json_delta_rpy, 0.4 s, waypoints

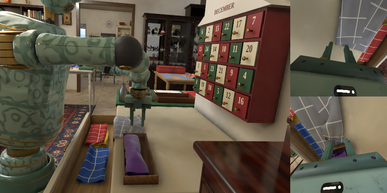R 497 -29 810, 1 1 -100, 99 -15 1, 35. L 524 218 802, 0 -1 -100, -100 1 0, 36. Base. Camera 414 -885 1118, 12 97 -21, 99 -11 6

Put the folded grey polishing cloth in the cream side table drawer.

{"right": {"position": {"x": 5.0, "y": -1.0, "z": -6.1}, "rotation": {"roll": -0.9, "pitch": 0.3, "yaw": 8.6}}, "left": {"position": {"x": -0.5, "y": -1.8, "z": -1.1}, "rotation": {"roll": 0.0, "pitch": -0.3, "yaw": 0.0}}, "base": {"forward": 0.2, "left": -0.6, "turn_left": 0.0}}
